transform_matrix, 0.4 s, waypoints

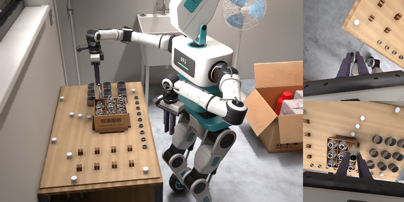R 522 -302 267, 0 0 -100, -34 -94 0, 27. L 363 239 206, 0 0 -100, 36 -93 0, 20. Base. Camera 1030 1347 1145, -39 -76 -51, -89 46 0
right matrix: 0.941 -0.339 -0.005 0.522 -0.339 -0.941 0.004 -0.302 -0.006 -0.002 -1.000 0.267; gripper: 0.027
left matrix: 0.934 0.356 0.000 0.363 0.356 -0.934 -0.001 0.239 -0.001 0.001 -1.000 0.206; gripper: 0.020
base: 0.000 0.000 0.000

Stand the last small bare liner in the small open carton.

right matrix: 0.941 -0.339 -0.003 0.522 -0.339 -0.941 0.003 -0.302 -0.004 -0.001 -1.000 0.198; gripper: 0.023
left matrix: 0.934 0.357 0.000 0.363 0.357 -0.934 -0.001 0.239 -0.001 0.001 -1.000 0.206
